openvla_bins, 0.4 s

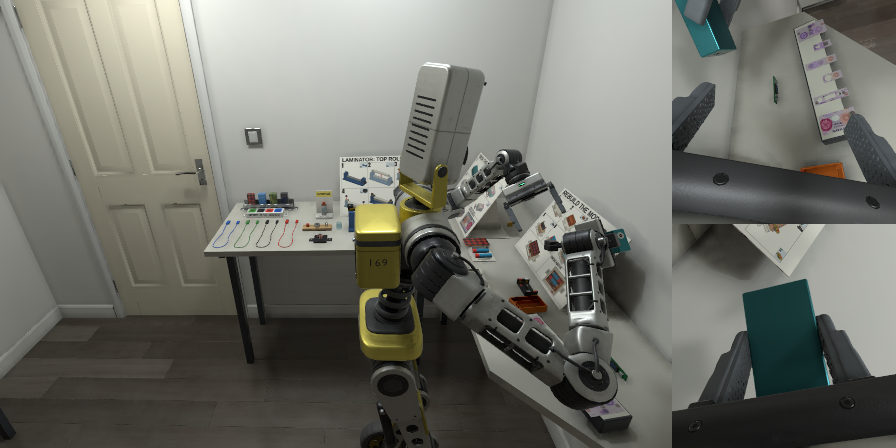R 672 51 981, 72 3 69, -18 -96 23, 53. L 579 -16 1115, 25 87 -42, -80 43 41, 110. Base. Camera 868, -4 -89 -45

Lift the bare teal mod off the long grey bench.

92 172 181 98 51 198 101 138 156 117 158 162 127 255 128 128 128
